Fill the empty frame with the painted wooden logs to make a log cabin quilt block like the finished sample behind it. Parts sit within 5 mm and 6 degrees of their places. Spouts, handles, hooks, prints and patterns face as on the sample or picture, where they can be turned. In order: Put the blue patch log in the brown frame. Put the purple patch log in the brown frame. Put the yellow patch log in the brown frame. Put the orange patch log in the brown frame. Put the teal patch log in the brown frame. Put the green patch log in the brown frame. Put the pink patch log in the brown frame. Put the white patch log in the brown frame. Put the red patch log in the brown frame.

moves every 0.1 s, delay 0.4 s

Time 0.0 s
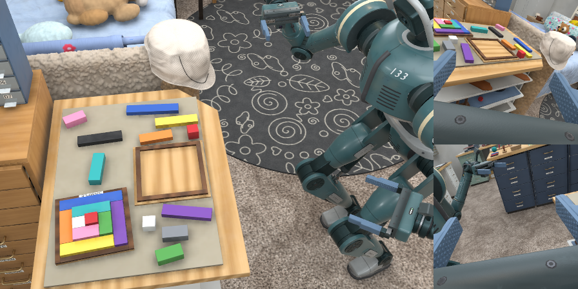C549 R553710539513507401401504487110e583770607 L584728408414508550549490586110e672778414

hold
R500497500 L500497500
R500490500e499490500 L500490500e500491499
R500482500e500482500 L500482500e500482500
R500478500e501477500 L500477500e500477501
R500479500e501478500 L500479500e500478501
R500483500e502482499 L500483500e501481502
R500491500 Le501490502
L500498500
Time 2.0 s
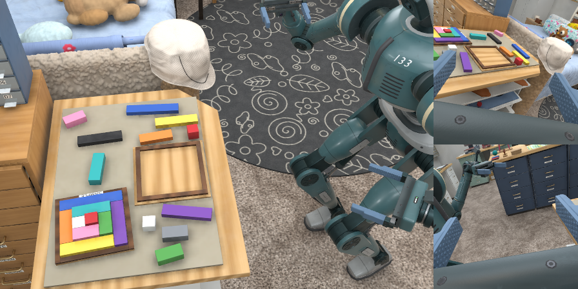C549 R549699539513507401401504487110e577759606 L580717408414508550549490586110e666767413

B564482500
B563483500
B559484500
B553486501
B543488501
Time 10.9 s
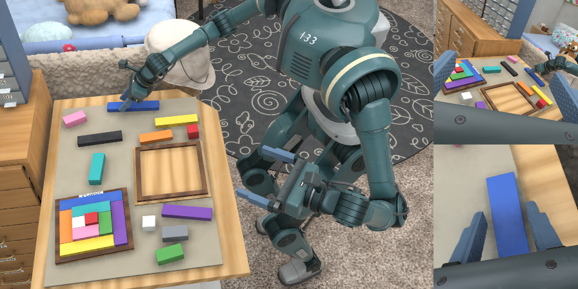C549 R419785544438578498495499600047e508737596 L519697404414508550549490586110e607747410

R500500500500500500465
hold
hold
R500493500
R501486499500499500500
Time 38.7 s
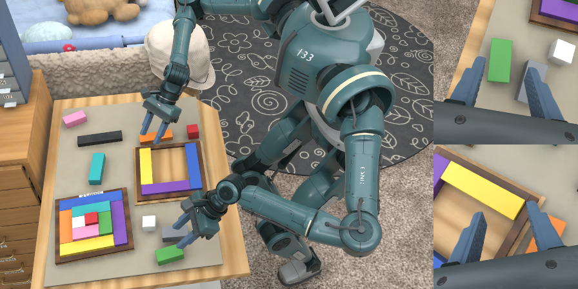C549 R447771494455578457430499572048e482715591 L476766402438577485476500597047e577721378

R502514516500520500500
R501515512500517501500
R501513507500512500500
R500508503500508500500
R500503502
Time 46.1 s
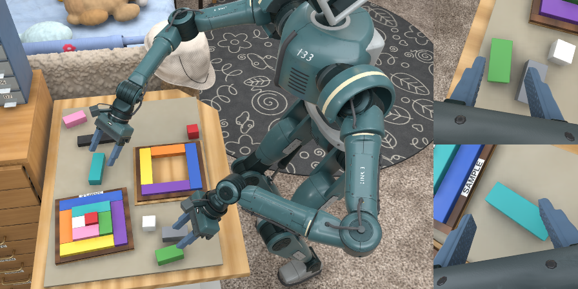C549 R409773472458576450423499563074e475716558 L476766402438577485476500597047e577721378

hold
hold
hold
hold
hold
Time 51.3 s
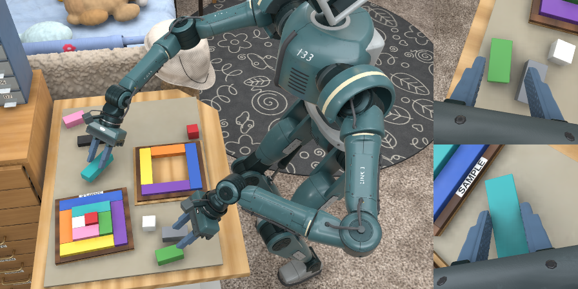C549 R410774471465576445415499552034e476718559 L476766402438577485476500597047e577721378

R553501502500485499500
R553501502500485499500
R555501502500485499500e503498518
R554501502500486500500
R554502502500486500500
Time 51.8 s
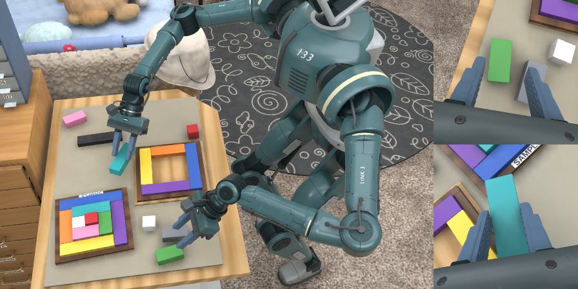C549 R434769472480576438405499530034e477716573 L476766402438577485476500597047e577721378

R553505503501485499500
R545509503500485499500
R536513502500486499500
R524512501500489499500
R513509500500493500500
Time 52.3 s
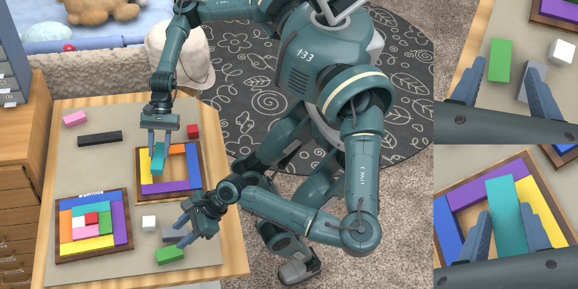C549 R462770472496576436400500505034e478717581 L476766402438577485476500597047e577721378

hold
R501502500500499500500
hold
hold
hold
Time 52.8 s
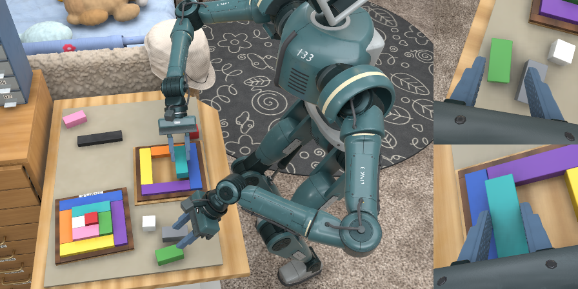C549 R473775473508576436401500488034e480720581 L476766402438577485476500597047e577721378

R500501499
R499503499
R500505500500500501500
R500505500
R501505500
R500505500
R500505500
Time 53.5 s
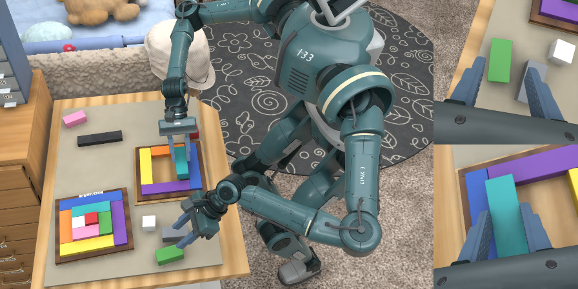C549 R473776472508576436401500488034e480720581 L476766402438577485476500597047e577721378

R500504500
R501504500
R501504500
R500505500
R500505500
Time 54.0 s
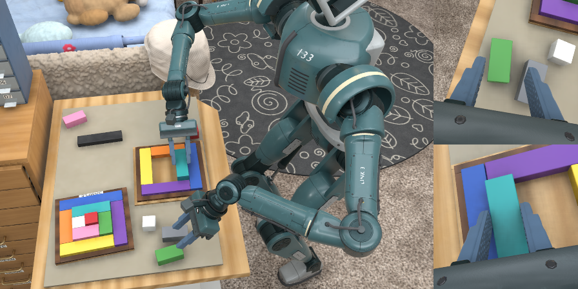C549 R473779472507576436401500488034e480721580 L476766402438577485476500597047e577721378

hold
hold
R500501501500501500511
hold
R500500500500500500500
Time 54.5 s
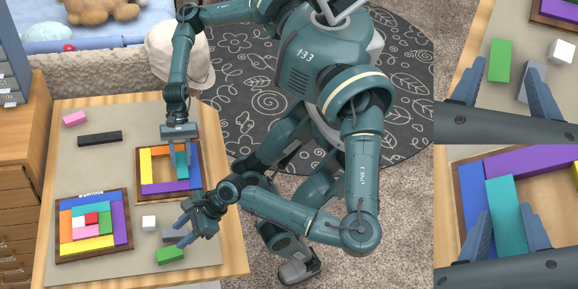C549 R473781472507576436401499488034e480722580 L476766402438577485476500597047e577721378

hold
hold
R500494500
R498486501500501500500 L499500500500499500500
R492478505500506500503e498486508 L498500499
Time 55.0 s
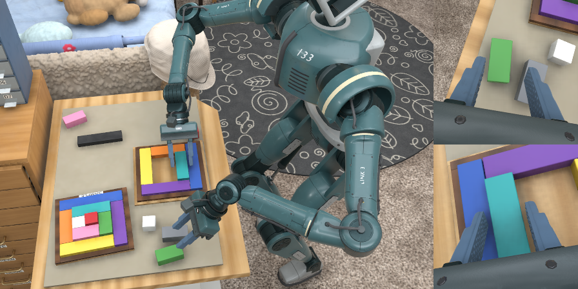C549 R473781473507576436401500489045e480723580 L476766402438577485476500597047e577721378

R484474511500511500500 L496500498500499500500
R474479518500515500500 L495500498500499500500
R466489525500518500500 L495500498500498500500
R461496530499520500500 L495500498500498500500
R459497531499520500500 L496500498500498500500
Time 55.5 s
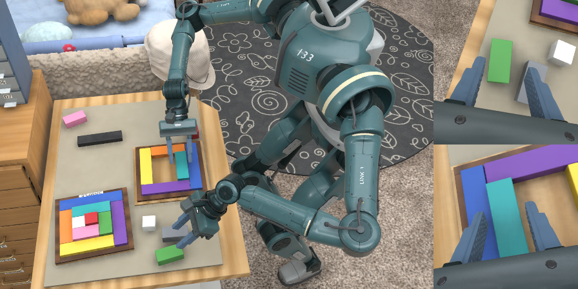C549 R471775474503576435400499494048e480718583 L475766402438577485475500597047e576721378

R458498532500519500500 L496500498
R457498532500519501500 L495500498500499500500
R458498532500519501500e506494514 L495500498500498500500
R458498533500520500500 L495499498
R457497533500520500500 L495500497500498500500
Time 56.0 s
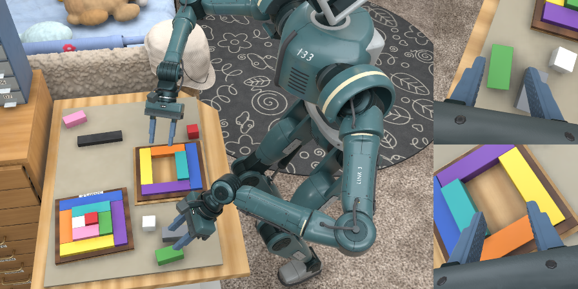C549 R453770488482576437404499527048e484715595 L473766401439577483473499596047e574722379

R458498533500520501500 L495501498
R458497533500520501500 L496504498500499500500
R459498533500520500500 L496508498500499500500
R462498531499520500500 L496515498500498500500
R468499527499518500500e499499499 L497519499
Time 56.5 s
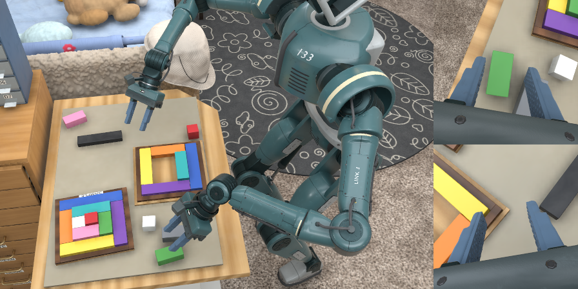C549 R431769506461575447419499559048e487714601 L470766400439577481470499595047e572723380

R477498519500514501500e498498498 L498516500500499500500
R485498512500510501500 L500511499
R494500505500506500500 L500506500
R498500502
L500500500
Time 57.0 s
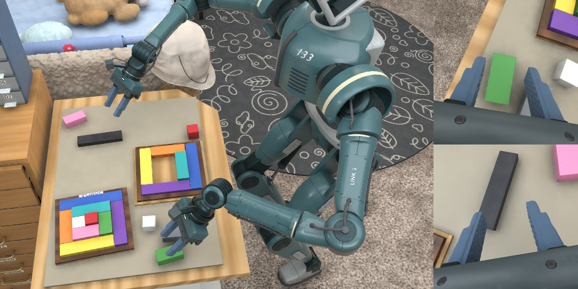C549 R412768522445575463443499582048e487713601 L468772399439577480468499595047e570726381

hold
hold
hold
L499501500
L499504500
L499508500500500501500
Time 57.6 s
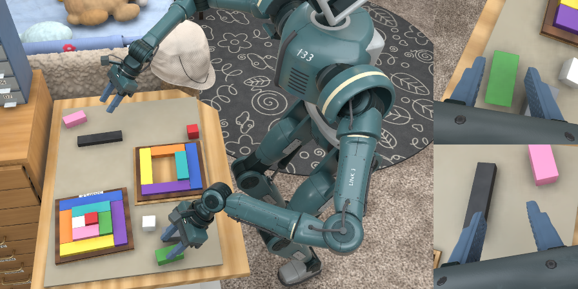C549 R410767524442575467450499586048e487713601 L468775399440577480467499595047e570727381

L500511501
L500511501
L500511500
L500509500
L500506500
hold
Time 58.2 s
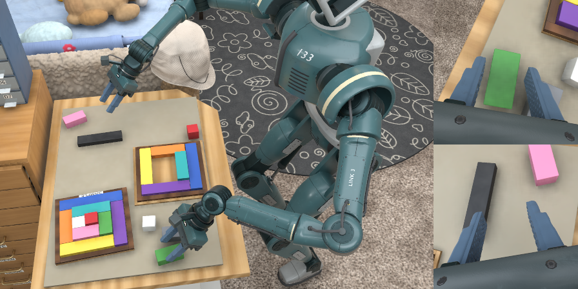C549 R410767524442575467450499586048e487713601 L468779399439577480467499594047e570729382

hold
L500500500500500500460
L500500500500500500460
L500500500500500500460
L500500500500500500462
hold
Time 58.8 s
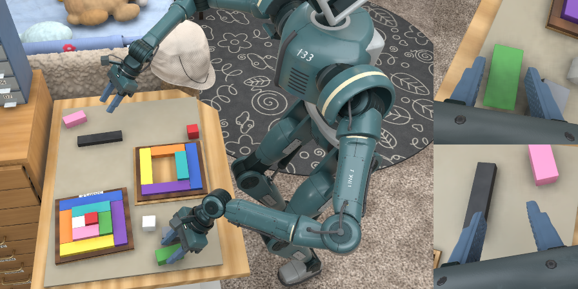C549 R410767524442575467450499586048e487713601 L468781399439576480467499594047e570730383

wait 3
L500493500
L500486501
L499475506500501500500
L498470514500502500500
L496473526500503500500
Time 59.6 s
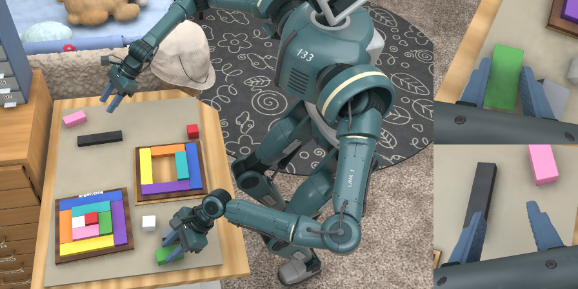C549 R410767524442575467450499586048e487713601 L468781399439577480467499594034e570730383

L494484537500503500500e481501506
L494494544500503500500
L493498548500504500500
L494500549500504500500
L493500550500504500500
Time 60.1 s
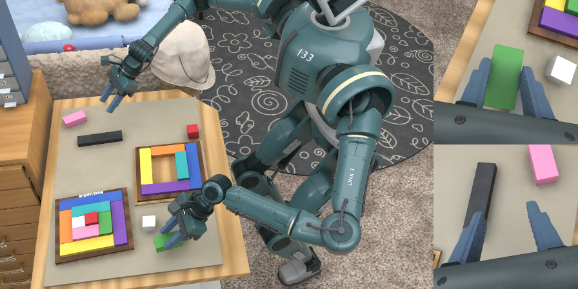C549 R410767524442575467450499586048e487713601 L467769407438577482470499595034e566728383

L494500550500504500500
L493500550500503500500
L493500550500504500500
L494501549500504500500e473507525
L495505544500504500500
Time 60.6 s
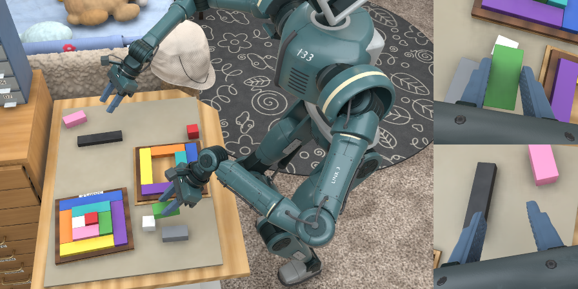C549 R410767524442575467450499586048e487713601 L464768431437577485476499597034e553734392

L495508537500503500500
L497508527500503500500
L498506517
L499504508500501500500
hold
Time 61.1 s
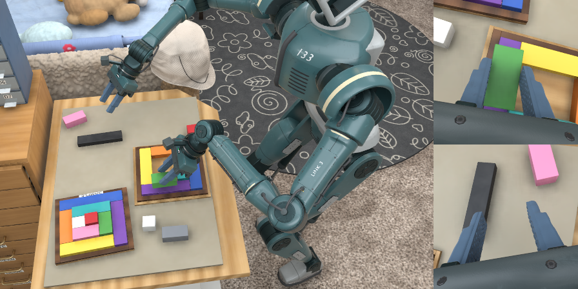C549 R410767524442575467450499586048e487713601 L461770456437577489483500598034e541739405

L500500500
hold
hold
hold
L500501499
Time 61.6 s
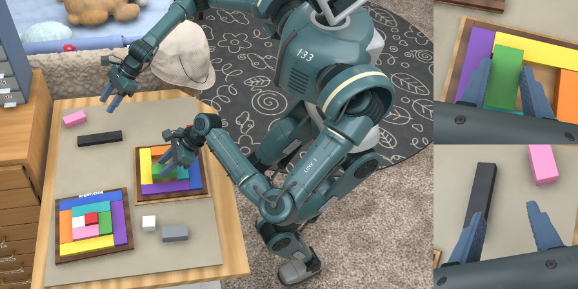C549 R410767524442575467450499586048e487713601 L460772462436577491485500599034e539740408

L501503499
L501505500
L500505500
L500505500
L500506500
L500506500
L500506500
L500506499
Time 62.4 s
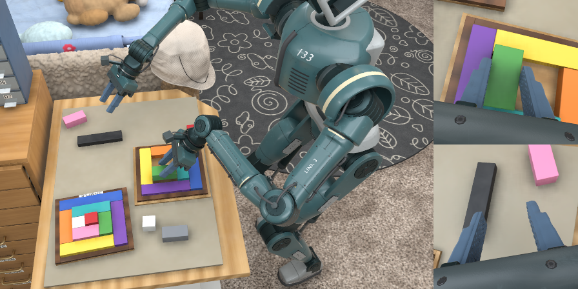C549 R410767524442575467450499586048e487713601 L460774462436576491485500599034e540741408

L500506499
L500506499
L501506499
L501506499
L500505500
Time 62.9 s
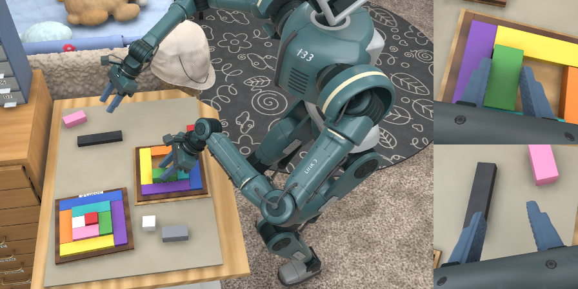C549 R410767524442575467450499586048e487713601 L460777462436577491485500599034e541742408

L500504500
L500502500
hold
hold
L500501500500500500511
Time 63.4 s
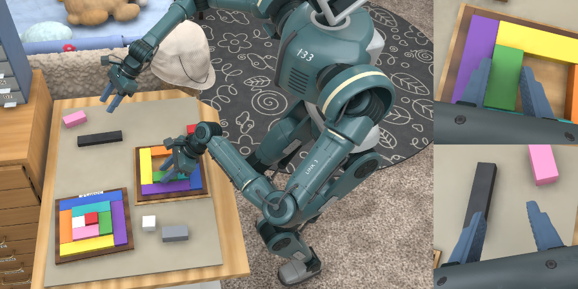C549 R410767524442575467450499586048e487713601 L460780462436577491485500599034e541743408

hold
hold
hold
R499500500 L500496499
R496500500 L500490499
R491500500 L500482494
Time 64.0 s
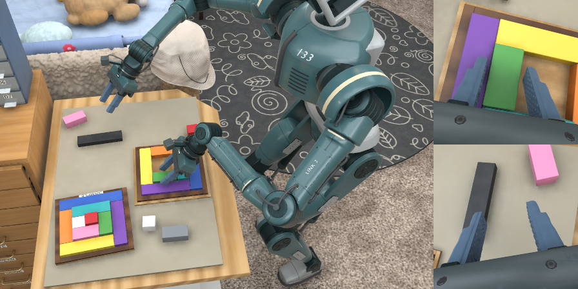C549 R410767524442575467450499586048e487713601 L460780462436577491485499599045e541743408

R485500500 L500475486500501500503
R480500500 L501475474
R476499501 L502484462500501500500
R474499501 L503492452500502500500
R475500501 L503496447e529483468
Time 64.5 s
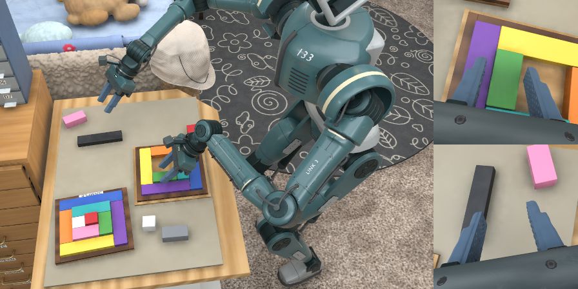C549 R406767524442575467450499586048e486714599 L460774459436576491486500599048e541740406

R475500501 L503496445500501500500e530481470
R474500501500500501500 L503496445500501500500
R474502500 L503497445500502500500
R474505501 L503497445
R476510501 L503497448500502501500
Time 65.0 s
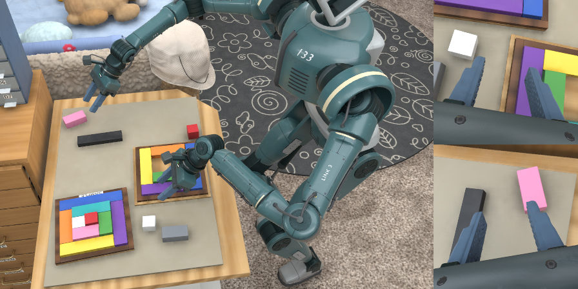C549 R394767525442575467449499586048e482714591 L462768435436576493488500599048e553732391

R480516501 L503497454
R486519501 L502498464500501500500
R492514501 L501498476
R496508500 L501499487499501500500
R499503500
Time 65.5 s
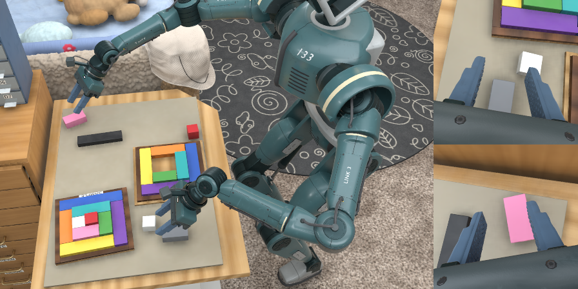C549 R381772525442575467449499586048e478716579 L463767408435576495491499600048e567724381

L500501499500500500500
hold
hold
hold
hold
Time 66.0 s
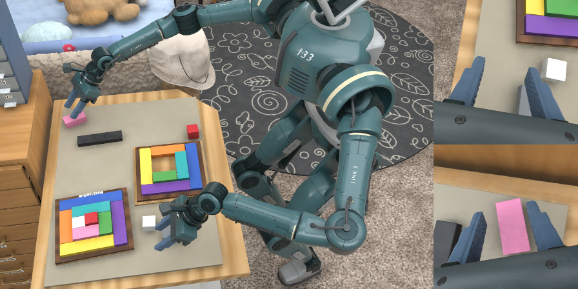C549 R379776525442575467449499586048e478718575 L463766401435576495492500600048e570722380

L501500501
hold
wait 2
R500502501
R501504501
R501508502
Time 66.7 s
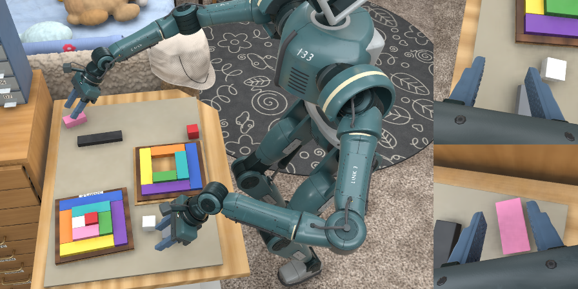C549 R379776526442575467449499586048e478718575 L464766401435576495492500600048e570722380

R500511502
R500513501
R500512500
R500509500
R500505500
hold
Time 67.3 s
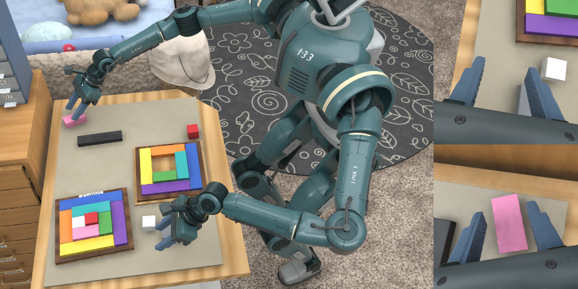C549 R379780526442575467449499586048e478720574 L464766401435576495492500600048e570722380

hold
R500500500501500500460
R500500500501500500460
R500500500500500500460
R500500500500500500462
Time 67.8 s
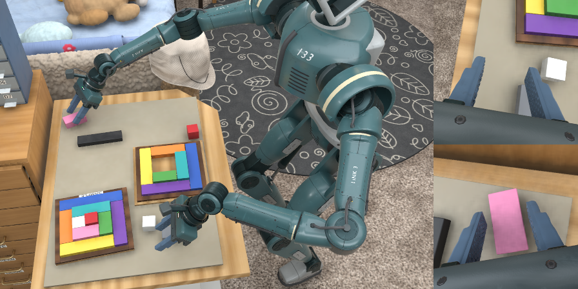C549 R380783526442575467449499586048e478722572 L464766401435576495492500600048e570722380

hold
hold
hold
hold
R500494500
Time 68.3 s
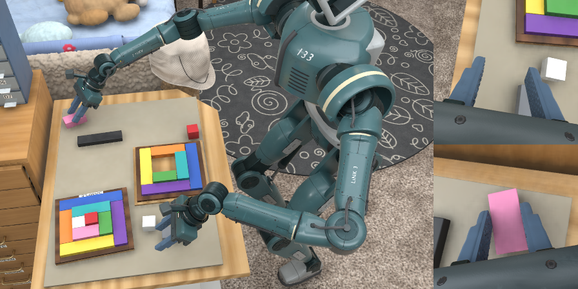C549 R380783526442575467449498586034e478722572 L464766401435576495492500600048e570722380

R502486499500499500500
R506475496500496500500
R513470491500492500500
R524474483500487500500
R533484477500483500500
R540493472500482499500
R543499471500482499500
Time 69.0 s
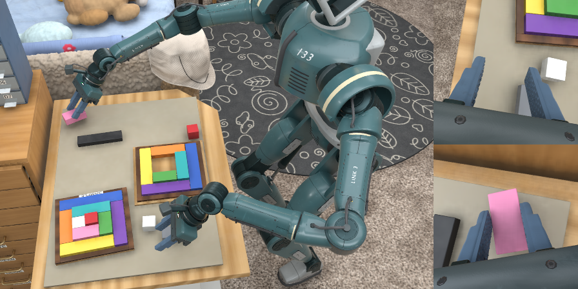C549 R382774524444575464445498583034e478718578 L464766401435576495492500600048e570722380

R545501469500481499500
R545500470500481500500
R545500470500482500500
R545500470500482499500e501500503
R544500470500482499500e499500499
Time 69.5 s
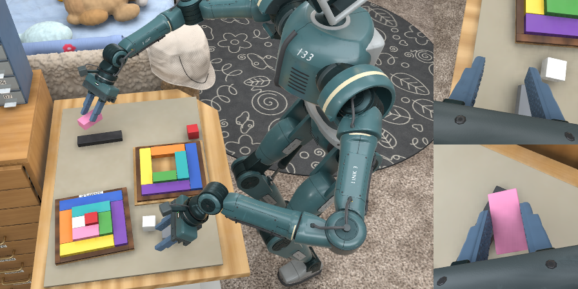C549 R402770510458575449422498562034e481717587 L464766401435576495492500600048e570722380

R545500470500482500500e499501497
R545501471500482500500
R546501471500481499500
R545500471500482499500
R544501472500482499500
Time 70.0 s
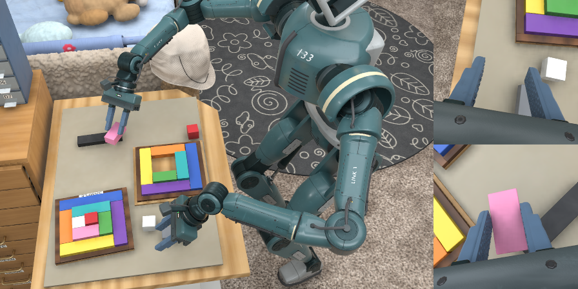C549 R424770494477575439406498534034e481718588 L464766401435576495492500600048e570723380

R541505474500482500500
R535508478500483500500
R525508485500487500500
R516506491499491500500
R507503496499495500500
